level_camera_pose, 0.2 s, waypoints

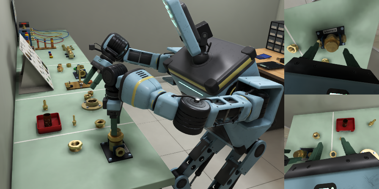R -217 446 1122, -55 74 -38, -56 1 83, 60. L -90 542 928, -1 100 -1, -4 -1 -100, 79. Base. Camera 655, 1 40 92, 100 -2 0
R446612531445574462444501583060 L478635482499600499496499400079 B500500500

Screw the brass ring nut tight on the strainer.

L481625482
